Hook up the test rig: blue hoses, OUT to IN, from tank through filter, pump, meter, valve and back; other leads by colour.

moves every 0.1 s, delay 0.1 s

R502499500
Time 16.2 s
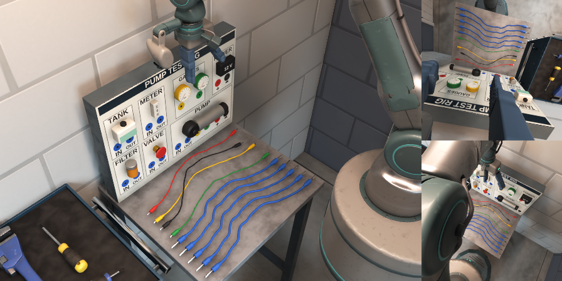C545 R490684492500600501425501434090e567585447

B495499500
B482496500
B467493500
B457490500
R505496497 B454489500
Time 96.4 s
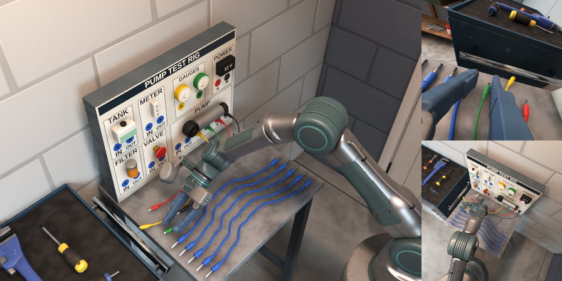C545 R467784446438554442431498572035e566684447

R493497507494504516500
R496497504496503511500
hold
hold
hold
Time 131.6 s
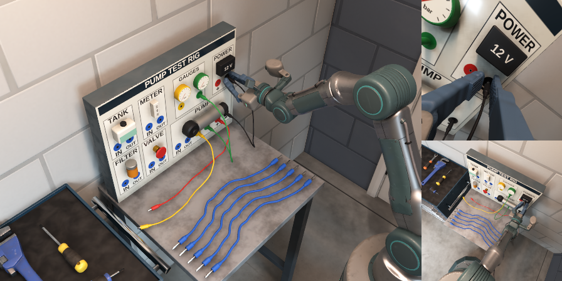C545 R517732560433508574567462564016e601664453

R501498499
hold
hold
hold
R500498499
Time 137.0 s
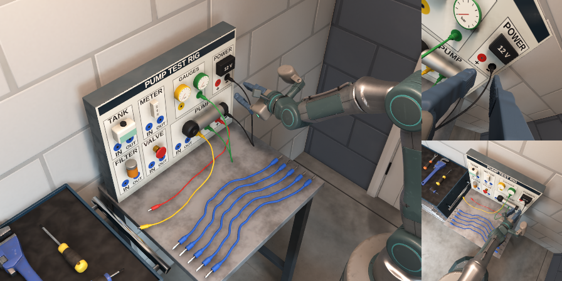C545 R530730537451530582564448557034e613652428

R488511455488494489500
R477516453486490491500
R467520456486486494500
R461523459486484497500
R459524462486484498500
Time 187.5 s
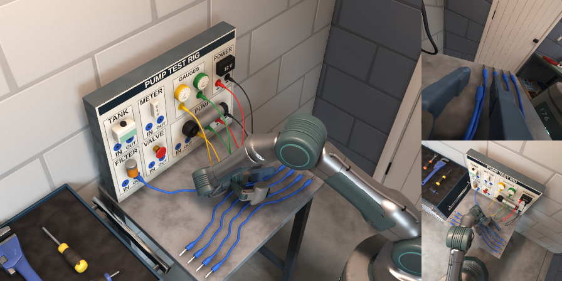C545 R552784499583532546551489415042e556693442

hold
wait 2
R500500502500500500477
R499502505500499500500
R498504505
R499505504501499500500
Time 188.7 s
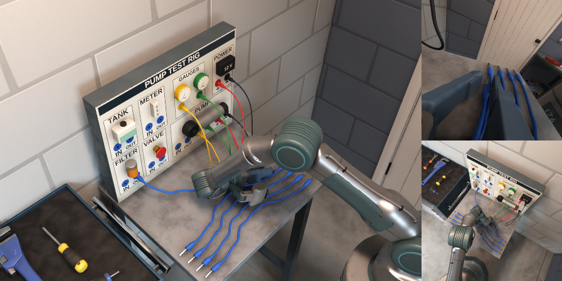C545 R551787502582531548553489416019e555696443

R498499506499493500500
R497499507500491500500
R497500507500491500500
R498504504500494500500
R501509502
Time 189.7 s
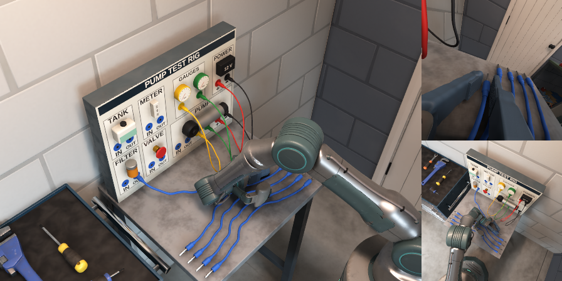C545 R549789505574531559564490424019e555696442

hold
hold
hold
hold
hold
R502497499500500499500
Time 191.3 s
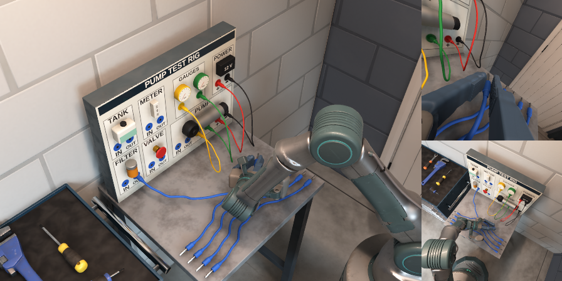C545 R538770498525530592597490477012e571671423

R462491479498474500500
R461491477498474501500
R459491476498474501500
R457492478498474501500
R455495482498475501500
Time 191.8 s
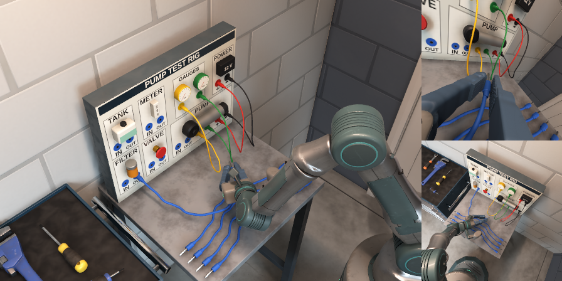C545 R517765486480532592596490525012e579664416

R456500494499476501500
R459505508499479500500
R467510522499484500500
R475512531499489501500
R483511536500493501500
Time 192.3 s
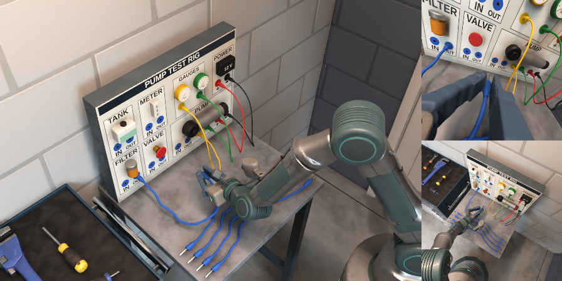C545 R494767485446534577579490561012e578665421

R488509539
R491508541500499501500
R492507540
R492505534
R491502525
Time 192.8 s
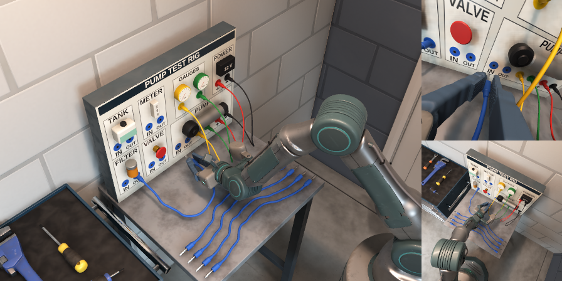C545 R486773507440534572574491566012e572674437

R492500515
R495498508
R499498504
hold
hold
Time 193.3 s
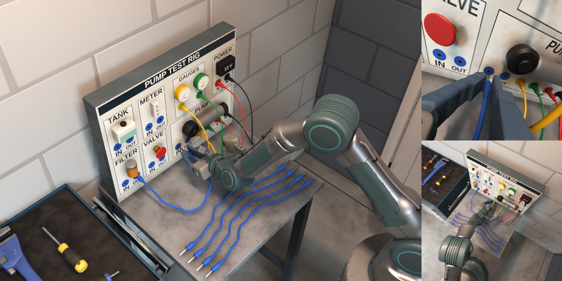C545 R482774513440534573575491566012e571676439

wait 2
R500498500
R499498501
R498498502500499501500
R498498503
R498498504
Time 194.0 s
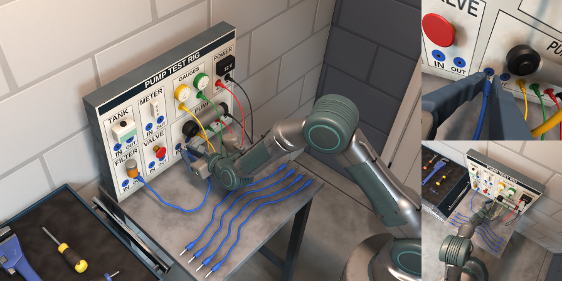C545 R481774514440534572574491566012e571676439

R498498504
R498498504
R497498503
R497498504
R497498504
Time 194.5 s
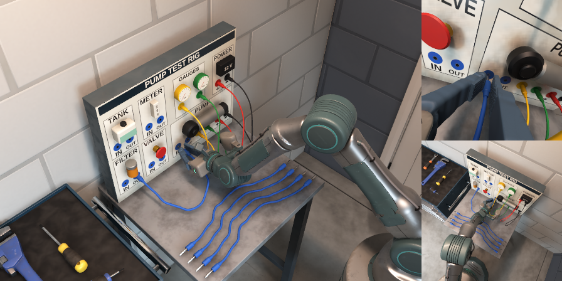C545 R479774516439533572574491567012e570678441

R497498503
R496498504
R495498506
R501498500
R502498499
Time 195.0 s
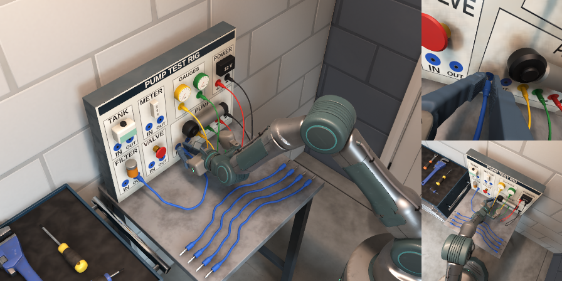C545 R478774517439534572574491567012e570678441

hold
hold
hold
hold
R501497500505500504500
R501496501509500507500
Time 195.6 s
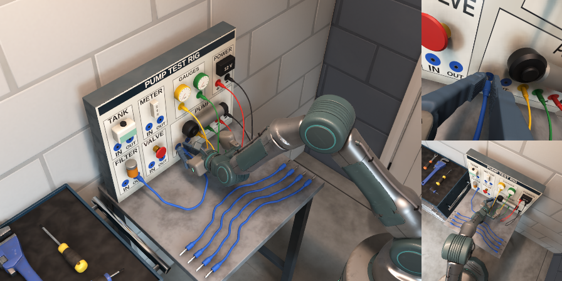C545 R478774517438530573574491567012e569679441

R500495501510500509500
R500494502510499510500
R499494503511499510500
R498494503510499509500
R496495505
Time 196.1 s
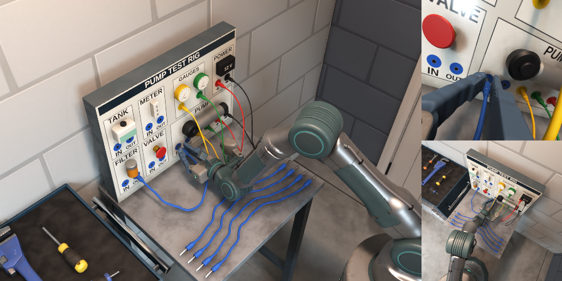C545 R478773516434510575574491566012e564685444

R494496508
R493496509500500501500
R493496509
R492497510
R490497512
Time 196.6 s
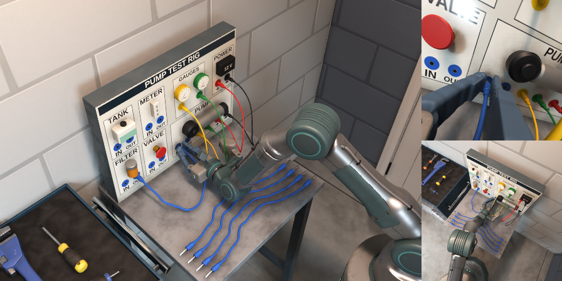C545 R477773517434507575574491567012e563687445

R488497514
R486497515
R486497516
R488497514
R489497513501501501500
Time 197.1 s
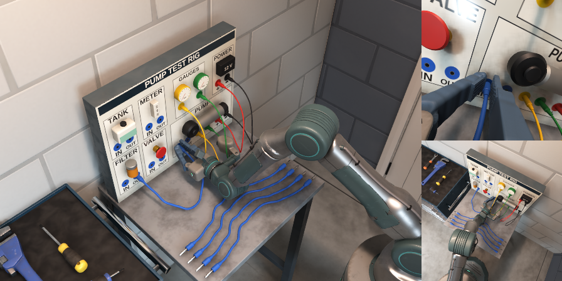C545 R475773519434507574574491567012e562689446

hold
hold
R496498506501500501500
R502499499500500500510
R503499499500500500507
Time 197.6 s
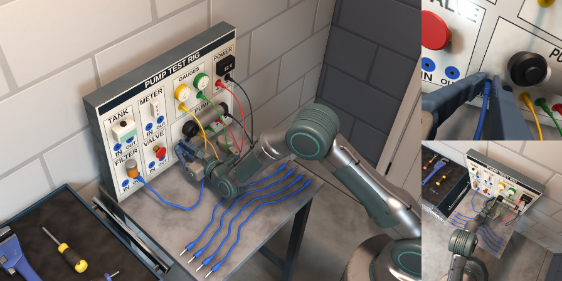C545 R475773519433508574574491567012e562688446

R504499499
R507498496
R510496492
R515494486
R521491479499500500503
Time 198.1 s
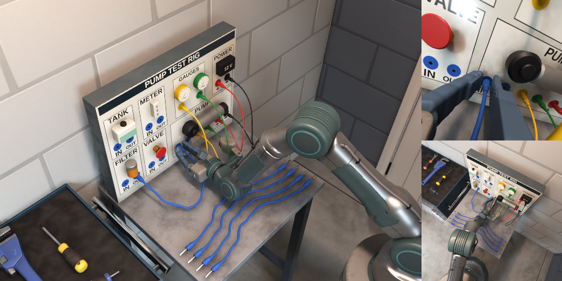C545 R479772516433508574574491567019e564685444

R528487471498501498500
R534485466496501497512
R539488461495501496500
R542492459495500495509
R543495458495500494500
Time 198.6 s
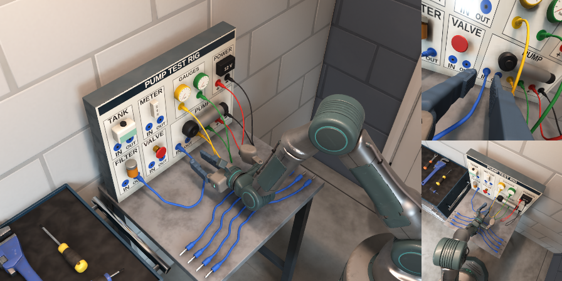C545 R495767499435516574574491567035e573673435

R541497458496500492500
R527501460496497485500
R512505464496495477497
R499508470495493474500
R490508476494490475494
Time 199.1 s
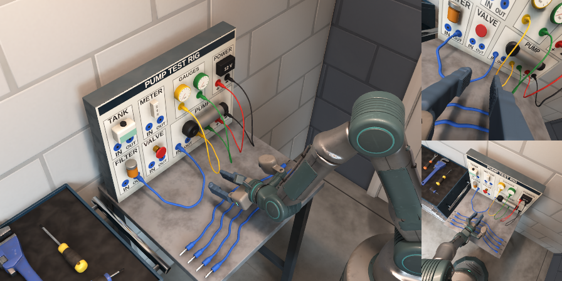C545 R508769477440542568563474573038e590658419

R488508480493489477500
R489507481492488480496
R488507479491485484500
R487507478489481487497
R486506477487478490500
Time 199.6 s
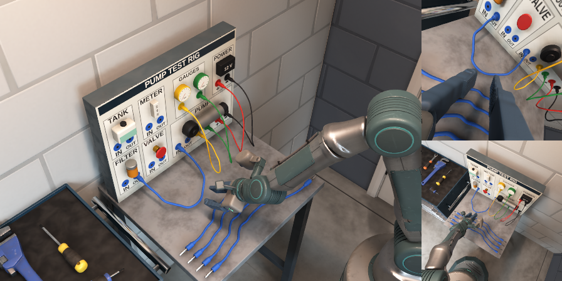C545 R501774465445571544531469590027e595655418

R485505477486476493497
R486505478487477495500
R488504479489478497500
R489502480489478500500
R489500481489478502500
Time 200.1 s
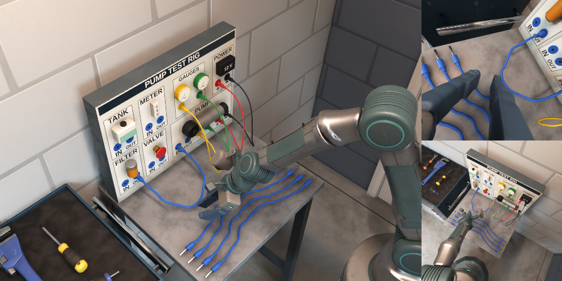C545 R494777455442581506492487599024e593657423

R490501482490480505500
R490501483490482509497
R490500483490483512500
R490498483491484515500
R490498483492484517500
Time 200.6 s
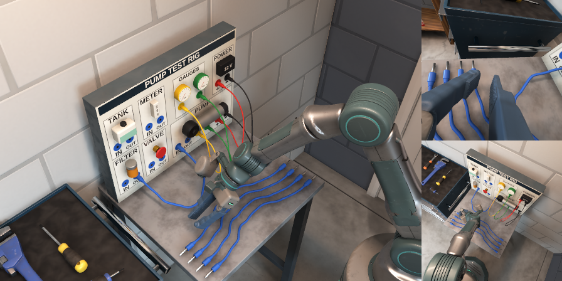C545 R487777444434568467456500590021e585664433

R491498483492485518503
R490499483492486519500
R490500483492487520514
R492506486494490518500
R495512490496494514506
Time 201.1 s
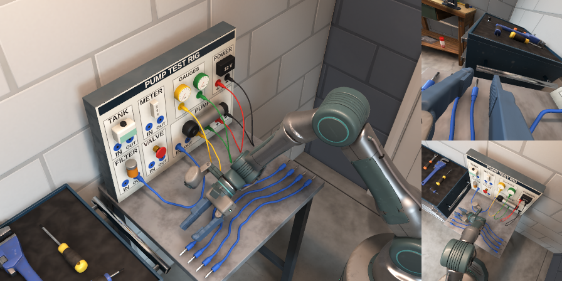C545 R481777436428541444437494577036e576673441

R499512494498497508500
R501508498499499503500
R502503500
hold
hold
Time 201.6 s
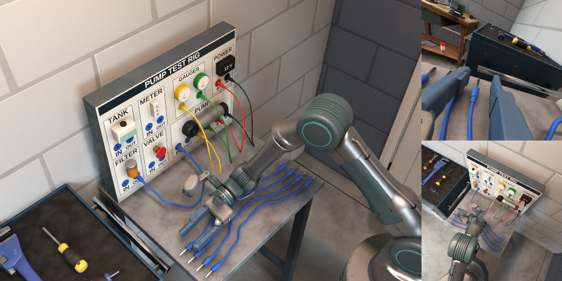C545 R480782434427532440434489575043e569681446

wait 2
R502499499500500500475
R503501497
R504502496
R504503497
R504503498
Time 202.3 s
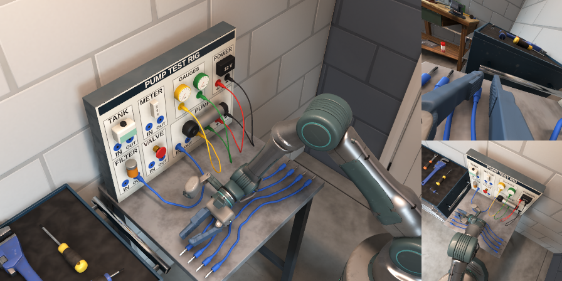C545 R481784433427532440434490575018e569681446

R504503498
R504503498
R503504498
R502504499
R501504500
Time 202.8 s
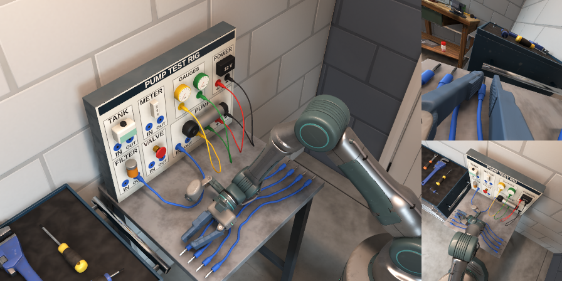C545 R482787432427532440434490575018e568683446

R501504500
R501504500
R501504500
R501504500
R501504500
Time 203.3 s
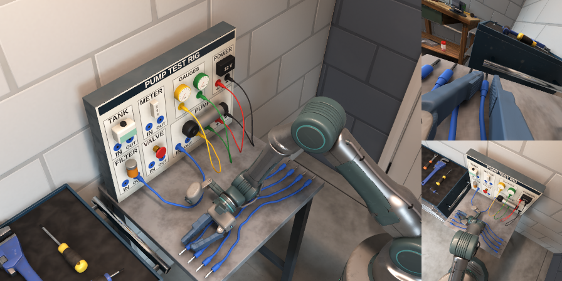C545 R482789432427532440434490575018e567685447

hold
hold
R501499500
hold
hold
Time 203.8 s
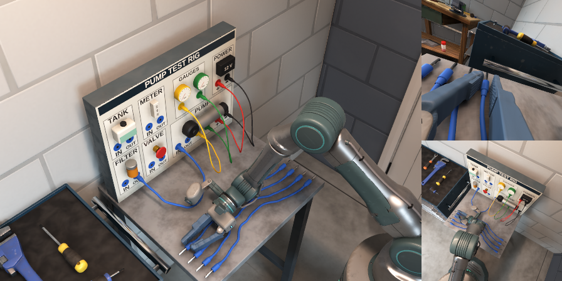C545 R482790432427532440434490575018e566685448

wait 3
R502498500500500501482
hold
hold
R501498500
hold
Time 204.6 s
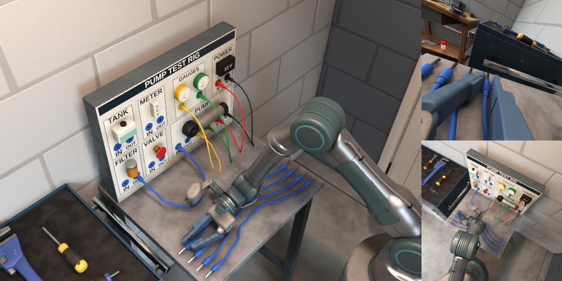C545 R482790432426531440434490575013e566685448

hold
hold
hold
R501493500
R501487500500502500500
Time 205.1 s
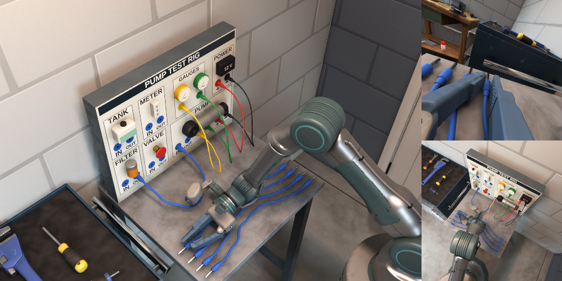C545 R482789432426531440434490575013e567685447

R497475503501509499500
R491466509501517499500
R480468519501523499500
R469477528501525499500
R462484534500524499500
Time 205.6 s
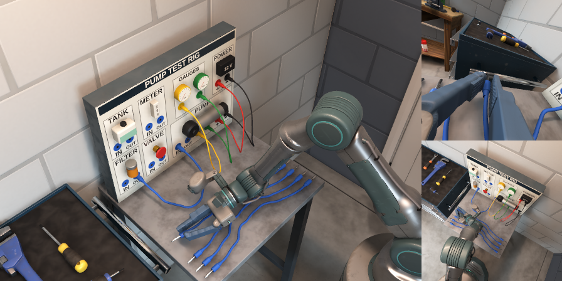C545 R477777436415533458453489587013e573674440

R462487535498523499500
R464489533495522496500
R468491529492520492500
R478495520491513489500
R487498513491508488500
